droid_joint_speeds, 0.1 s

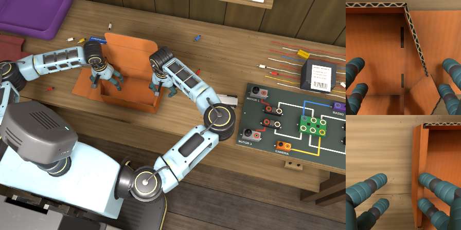R joints 94 40 -98 96 -86 83 146, 491 -147 89, 0 3 -100, 0 100 3, 38, tips 18 -27 131, 19 27 131, -19 27 131, -19 -27 131. L joints 78 32 -84 94 -102 89 151, 489 106 49, 4 0 -100, 1 100 0, 94, tips 18 55 131, 19 -55 131, -19 -55 131, -19 56 131. Torso joints 614. Base. Camera -65 -378 1181, 38 14 -91, 26 -96 -4

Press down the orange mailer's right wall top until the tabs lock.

[0.11, -0.03, 0.02, 0.02, 0.09, 0.08, 0.05, 0.61, 0.000, 0.000, 0.000, 0.000, 0.000, 0.000, 0.000, 0.000, 0.000, 0.000, 0.000, 0.000, 0.19, 0.17, 0.12, 0.14, 0.21, 0.21, -0.77, 0.15, 0.000, 0.000, 0.000, 0.000, 0.000, 0.000, 0.000, 0.000, 0.000, 0.000, 0.000, 0.000, -0.002, 0.000, 0.000, 0.00]
